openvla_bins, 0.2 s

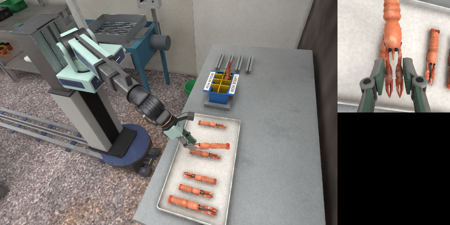R 93 126 826, 67 63 39, -15 64 -76, 25. Base. Camera 799, -15 -67 -73

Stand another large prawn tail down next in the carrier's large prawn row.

136 91 121 89 100 105 58 128 128 128
